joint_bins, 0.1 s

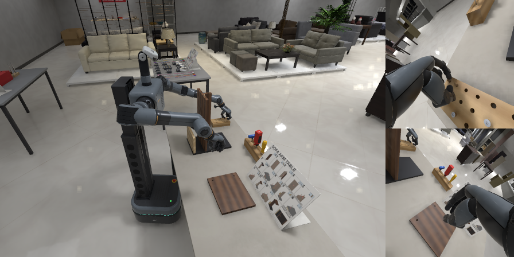R joints 10 116 -16 123 120 -35 -17, 499 -342 1064, 1 -1 -100, 80 60 0, 10, tips 17 33 123, 25 60 125, 6 60 125, -14 61 121. L joints 33 51 -35 56 80 -41 -27, 653 454 790, -1 0 -100, -95 32 1, 6, tips 17 -31 107, 25 -62 109, 6 -44 75, -13 -40 66. Torso joints 698. Base. Camera 433 -1232 1799, -6 83 -56, 100 6 -1

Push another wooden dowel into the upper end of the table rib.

128 128 128 128 128 128 128 27 128 128 128 128 128 128 128 128 128 128 128 128 128 126 128 126 128 129 127 14 128 128 128 128 128 128 128 128 128 128 128 128 128 128 128 128
